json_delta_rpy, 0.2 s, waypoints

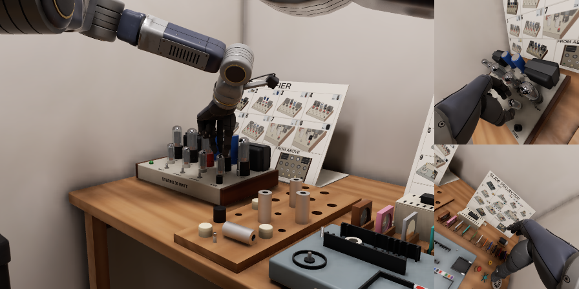R 481 -313 332, 0 0 -100, 100 0 0, 96, tips 15 -12 123, 21 106 124, 4 106 125, -13 107 122, -28 104 102. L 555 296 118, 0 1 -100, -40 -92 -1, 29, tips 15 -25 124, 24 -69 125, 6 -69 125, -10 -40 65, -22 -39 57. Base. Camera -147 -355 342, 71 67 -22, 69 -73 0

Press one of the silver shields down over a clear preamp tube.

{"right": {"position": {"x": -0.4, "y": 0.1, "z": 0.2}, "rotation": {"roll": 0.0, "pitch": -0.1, "yaw": 0.0}}, "left": {"position": {"x": -11.1, "y": -25.3, "z": 17.4}, "rotation": {"roll": 1.5, "pitch": -1.3, "yaw": 0.4}, "grip": 0.37, "thumb": {"thumb_x": 0.0, "thumb_y": 3.6, "thumb_z": 0.0}, "index": {"index_x": 0.0, "index_y": -3.3, "index_z": 0.0}, "middle": {"middle_x": 0.0, "middle_y": -3.4, "middle_z": 0.0}, "ring": {"ring_x": 0.0, "ring_y": 0.1, "ring_z": 1.7}, "little": {"little_x": 1.0, "little_y": 0.0, "little_z": 1.7}}, "base": {"forward": -0.1, "left": 0.0, "turn_left": 0.0}}
